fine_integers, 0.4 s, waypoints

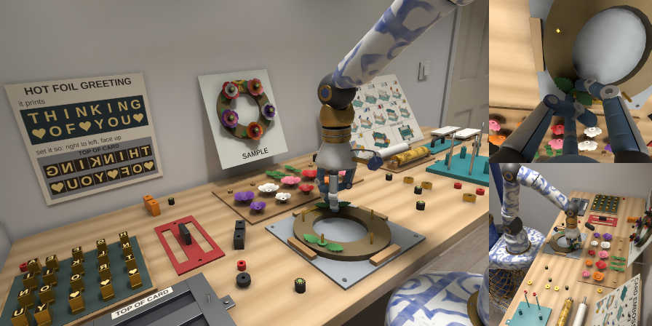R 408 14 34, 0 -1 -100, 42 91 -1, 26, tips 0 29 102, 15 8 147, -15 8 146. Base. Camera 6 460 344, 83 -45 -32, -50 -86 -9
40822,1364,3448,-6697,-30681,171,2557,0,2865,10233,1511,820,14671,-1463,767,14634,0,0,0

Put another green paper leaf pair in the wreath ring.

40837,1369,3405,-6699,-30678,172,3033,0,2871,10227,1812,1019,14571,-1762,966,14533,-5,-4,0
